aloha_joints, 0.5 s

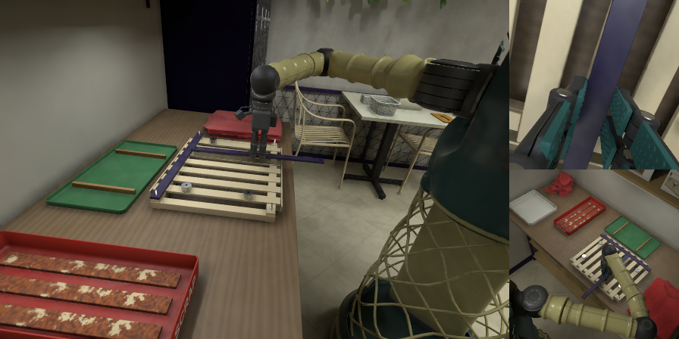R joints 95 112 81 129 86 88 64, 379 -608 71, 0 -1 -100, -72 -69 1, 25. Torso joints 633. Base. Camera 971 -38 457, -62 -61 -49, -73 68 8
[1.658, 1.951, 1.420, 2.258, 1.496, 1.543, 1.118, 0.22, 0.633, 0.000, 0.000, 0.000]

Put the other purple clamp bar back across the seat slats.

[1.673, 1.946, 1.442, 2.286, 1.514, 1.572, 0.850, 0.14, 0.633, 0.000, 0.000, 0.000]
